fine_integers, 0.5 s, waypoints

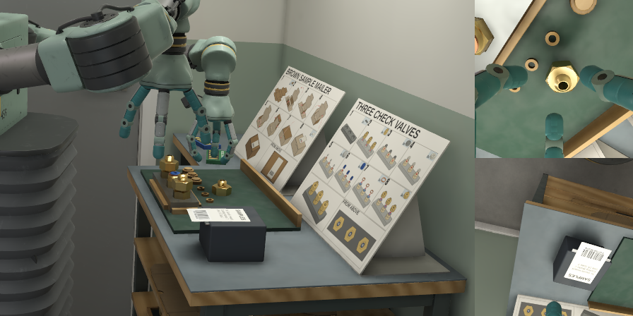R 403 -135 256, 0 0 -100, 0 100 0, 142, tips 0 -82 147, 71 41 147, -71 41 147. L 484 381 102, 0 0 -100, 11 99 0, 52, tips 0 34 147, 29 -17 147, -29 -16 147. Base. Camera 502 -1451 572, 2 97 -25, 100 0 7
40325,-13463,25633,-45,-31385,11,14210,0,-8183,14668,7070,4080,14674,-7069,4080,14674,48365,38064,10162,1770,31346,-39,5164,0,3397,14673,2916,-1715,14652,-2937,-1643,14673,0,0,0

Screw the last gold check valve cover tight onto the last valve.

40345,-13547,25619,-47,-31394,-6,14210,0,-8180,14669,7068,4079,14675,-7067,4079,14675,50963,37453,8362,-13781,28238,-46,5259,0,3441,14628,2901,-1778,14686,-2944,-1654,14667,-18,-7,-3
